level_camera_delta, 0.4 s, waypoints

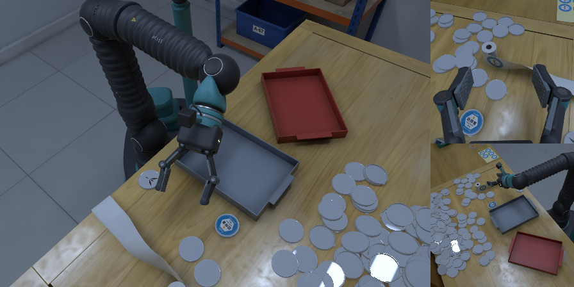R -76 514 283, -30 46 -83, -94 0 34, 73. Camera 673, -3 79 61, 100 3 0

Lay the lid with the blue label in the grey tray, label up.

R583608507527536485499
